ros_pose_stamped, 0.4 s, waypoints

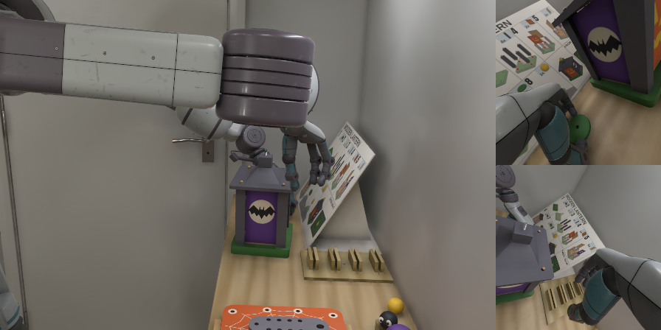R 676 122 1057, 6 -10 -99, 87 49 1, 50, tips 21 23 153, 30 93 155, 5 93 154. L 701 494 828, 1 -1 -100, -74 67 -1, 34, tips 23 -20 140, 23 -95 142, 9 -54 93. Base. Camera 335 -972 1414, 17 95 -27, 98 -17 2
right_pose: {position: {x: 0.6764, y: 0.1220, z: 1.0573}, orientation: {x: 0.502, y: 0.863, z: -0.027, w: 0.053}}
right_gripper: {position: 0.0496}
right_thumb: {thumb_x: 0.0213, thumb_y: 0.0227, thumb_z: 0.1532}
right_index: {index_x: 0.0300, index_y: 0.0926, index_z: 0.1549}
right_middle: {middle_x: 0.0054, middle_y: 0.0930, middle_z: 0.1544}
left_pose: {position: {x: 0.7011, y: 0.4936, z: 0.8278}, orientation: {x: -0.407, y: 0.914, z: -0.005, w: 0.002}}
left_gripper: {position: 0.0339}
left_thumb: {thumb_x: 0.0226, thumb_y: -0.0201, thumb_z: 0.1402}
left_index: {index_x: 0.0231, index_y: -0.0945, index_z: 0.1423}
left_middle: {middle_x: 0.0086, middle_y: -0.0542, middle_z: 0.0926}
base: {forward: 0.0000, left: 0.0000, turn_left: 0.000}

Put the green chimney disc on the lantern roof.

right_pose: {position: {x: 0.6771, y: 0.1224, z: 1.0561}, orientation: {x: 0.508, y: 0.859, z: -0.026, w: 0.051}}
right_thumb: {thumb_x: 0.0214, thumb_y: 0.0229, thumb_z: 0.1532}
right_index: {index_x: 0.0300, index_y: 0.0925, index_z: 0.1549}
right_middle: {middle_x: 0.0054, middle_y: 0.0928, middle_z: 0.1543}
left_pose: {position: {x: 0.7006, y: 0.4937, z: 0.8195}, orientation: {x: -0.406, y: 0.914, z: -0.004, w: -0.001}}
left_gripper: {position: 0.0164}
left_thumb: {thumb_x: 0.0237, thumb_y: -0.0252, thumb_z: 0.1387}
left_index: {index_x: 0.0241, index_y: -0.0912, index_z: 0.1408}
left_middle: {middle_x: 0.0087, middle_y: -0.0540, middle_z: 0.0861}
base: {forward: 0.0002, left: -0.0002, turn_left: 0.001}
